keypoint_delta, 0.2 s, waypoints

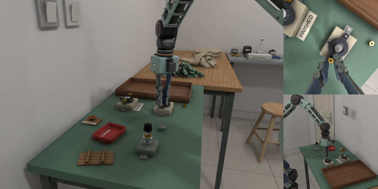R 88 327 848, -1 100 0, 85 1 53, 15. Camera 388, 0 34 94, 100 -1 0

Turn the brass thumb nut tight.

R500500499495500497506500504
